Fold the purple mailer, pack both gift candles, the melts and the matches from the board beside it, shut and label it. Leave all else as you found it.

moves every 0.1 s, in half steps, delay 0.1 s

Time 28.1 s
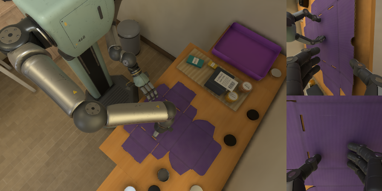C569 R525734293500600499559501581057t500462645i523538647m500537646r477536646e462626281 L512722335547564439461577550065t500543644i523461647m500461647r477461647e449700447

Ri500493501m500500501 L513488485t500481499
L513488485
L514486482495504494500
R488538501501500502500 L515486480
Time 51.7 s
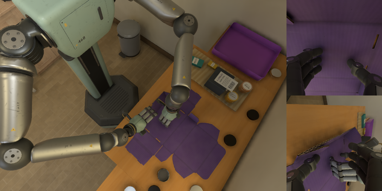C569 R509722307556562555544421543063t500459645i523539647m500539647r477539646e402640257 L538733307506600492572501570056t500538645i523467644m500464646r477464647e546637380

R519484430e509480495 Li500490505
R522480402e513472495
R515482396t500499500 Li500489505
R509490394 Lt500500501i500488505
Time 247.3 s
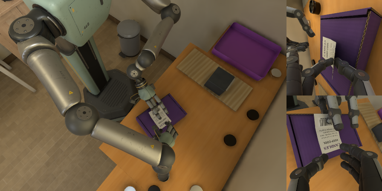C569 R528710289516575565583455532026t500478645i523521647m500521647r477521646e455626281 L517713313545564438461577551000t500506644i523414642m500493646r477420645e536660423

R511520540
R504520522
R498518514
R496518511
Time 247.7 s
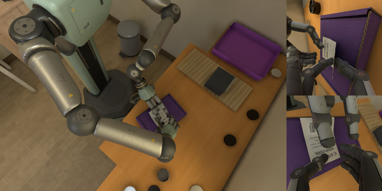C569 R531714297515575565583455532026t500478645i523521647m500521647r477521646e454630281 L517713313545564438461577551000t500506644i523414642m500493646r477420645e536660423

R497516510
Rt500496502
Rt500494503
R501510507t500493503
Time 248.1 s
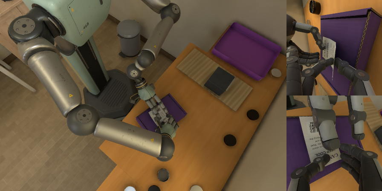C569 R531716298516575565583455532021t500482643i523521647m500521647r477521646e454631281 L517713313545564438461577551000t500506644i523414642m500493646r477420645e536660423

Rt500491504
Rt500490504 Lt500496498i500499499m500507497
Rt500489504 Lt500499500i500499500m500501500
Rt500489504 Lt500501500m500499500
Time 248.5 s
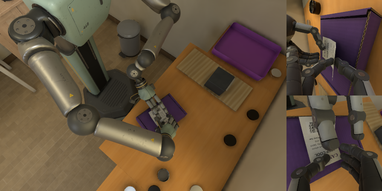C569 R531716298515575565583455532022t500482643i523521647m500521647r477521646e454631282 L517713313545564438461577551000t500507644i523414642m500493646r477420645e536660423

Rt500488504 Lt500501500
Rt500487504 Lt500501500m500499500
Rt500487504 Lt500502500m500499500r500499499
Rt500486504 Lt500507500m500495500r500497499
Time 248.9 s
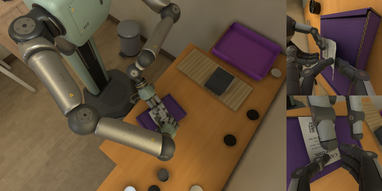C569 R531716298516575565583455532022t500481644i523521647m500521647r477521646e455631282 L517713313545564438461577551000t500508645i523414642m500492646r477420645e536660423

Rt500485504 Lt500513500i500491494m500491500r500487493
Lt500515500i500489492m500490501r500486492
Rt500484504 Lt500514500m500493501r500486490
Rt500484504 Lt500510499i500495496r500491493
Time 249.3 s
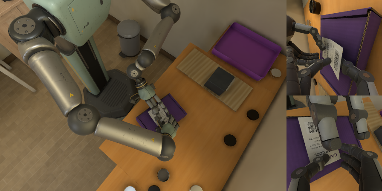C569 R531715298516575565583455532023t500481644i523521647m500521647r477521646e455631282 L517713313545564438461577551016t500518645i523407637m500484646r477410639e536660423

Rt500483504 Lr500493494
Rt500483504 L493500508r500493494
Rt500482504 L490500513i500496497r500493494
L486498518t500503501i500496497r500496496
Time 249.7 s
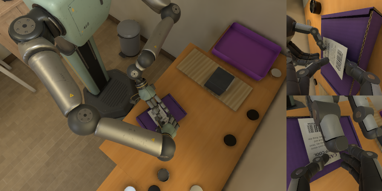C569 R532715298516575565583455532024t500480644i523521647m500521647r477521646e455631282 L518713312545564438461577551025t500524644i523404635m500481647r477403634e536660423

Rt500482503 L485498520t500502501i500496496r500496497
L483498521t500501501i500496496
R496516498497500500500 L483498524t500501500
R496516498 L480498526t500500499i500496496
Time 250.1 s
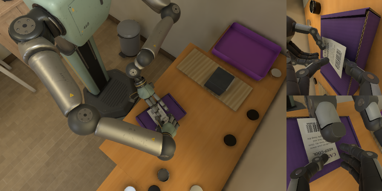C569 R531715299515574565583455532026t500478645i523521647m500521647r477521646e455631282 L516712314545564438461577550025t500524645i523402633m500481647r477398630e536661424

L484498522t500499500
Rt500484503 L483500521
L486498521t500499501
L490498516t500498500
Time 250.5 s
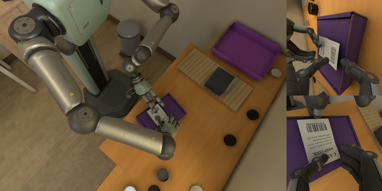C569 R532715299515575565583455532026t500478644i523521647m500521647r477521646e455631282 L512712320545564438461577551024t500523645i523402633m500481647r477397629e535664427

Lt500498500i500496496
Rt500485503 L498498501
hold
hold
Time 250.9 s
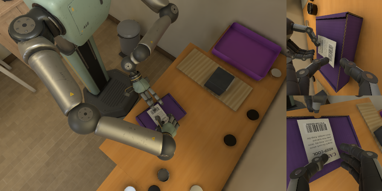C569 R532715299515575565583455532025t500478644i523521647m500521647r477521646e455631282 L510712322545564438461577551022t500521645i523402633m500481647r477397629e535665428

Li500496496
Rt500485503 L500500500
L502502499
hold
Li500496496
Rt500486503
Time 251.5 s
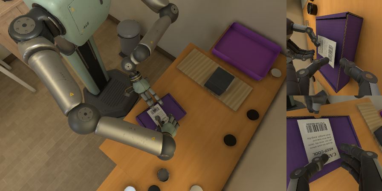C569 R531715299515575565583455532025t500478644i523521647m500521647r477521646e455631282 L511712322545564438461577551022t500521645i523403634m500481647r477397629e535665428

L500500500
R496512501 L501494502
R499500506 L510464520e487530525
R500488513 L525436539i500496497e468566553
R488482527 L549436553e465566568
R477484538t500492502 L567448562500500500500e476544567
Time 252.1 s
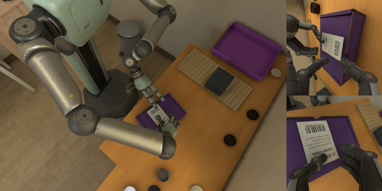C569 R532714299515575564583455532030t500473646i523521647m500521647r477521646e454630281 L514705325545564438461577551022t500521645i523403634m500481647r477397629e531673434

R474494538t500504500 L572454563i500496496e482528558
R477504533t500510498 L575456560e486520544
R486514521t500511498 L577458559i500496497e514490540
R495520509 L573460557i500497498e549450546
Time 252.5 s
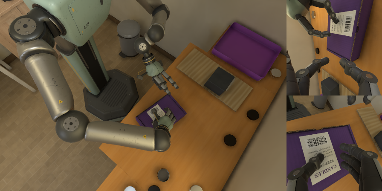C569 R527713307515575564583455533034t500470647i523521647m500521647r477521646e445632276 L529695338544564437461577551022t500521645i523401632m500481647r477397629e526681447

R498512504t500504499 L544474537i500496497e542452534
R497504505 Li500499499
R490490513 L498498501
R482478522
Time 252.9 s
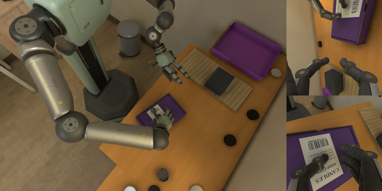C569 R527715308515575564583455533025t500478645i523521647m500521647r477521646e445633276 L539690346544564437461577551022t500521645i523398630m500481647r477397629e533674454

R473482534
R468498543
R478514530
R490522513
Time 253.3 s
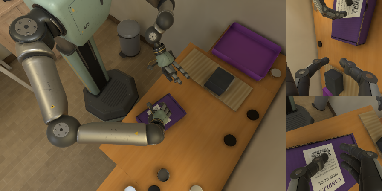C569 R522713314515575564583455533026t500478645i523521647m500521647r477521646e438634273 L539690346545564438461577551022t500521645i523398629m500481647r477397629e533674454

R498516504
hold
hold
Rt500498501
hold
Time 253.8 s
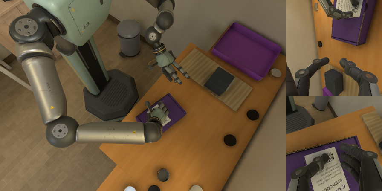C569 R520716315515575564583455532024t500479644i523521647m500521647r477521646e437636273 L539690346545564438461577551022t500521645i523398629m500481647r477397629e533674454

Rt500497501
L498498504
Rt500496501
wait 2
R496472501t500492501i500503500m500503500r500503500 L498488501t500503500m500496500e515478490
R488442494t500487501i500507500m500507500r500507500 L498480501t500507500m500493500e528458483
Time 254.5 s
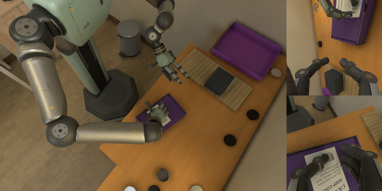C569 R520716316515575564583455532025t500479644i523521647m500521647r477521646e437636273 L539690346545564438461577551022t500521645i523398629m500481647r477397629e533674454

R463430476t500488500i500510500m500510500r500510500 L500482503t500510500m500490500
R435438457t500490500i500511500m500511500r500511500 Lt500511500m500489500
R421442445t500491500i500511500m500511500r500511500 Lt500512500m500488500
R418446445t500494500e431466483 Lt500510500m500490500
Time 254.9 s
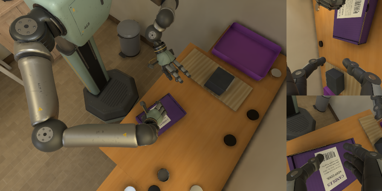C569 R513704310516575564583455532046t500466645i523530647m500530647r477530646e428630269 L539687346545564438461577551040t500529645i523398629m500472647r477397629e537669452

R420448443500500500500e430464489
R421450445e437460488
R421448445e440450498
R425450450e448450498
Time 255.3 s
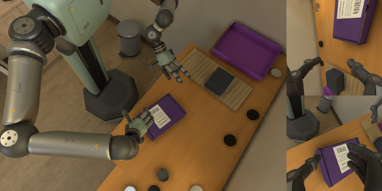C569 R496692297516575564583455532058t500461645i523537647m500537647r477537646e411622265 L539687346545564438461577551058t500538645i523398629m500463647r477397629e537669452

R454468470e473468501
Re500488500
R500498503
hold
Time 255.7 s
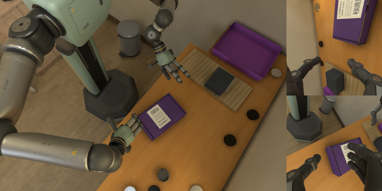C569 R486685289516575564583455532059t500461645i523537647m500537647r477537646e402615265 L539687346545564438461577551059t500539645i523398629m500462647r477397629e537669452

hold
hold
L495496504
R498500501 L495496504
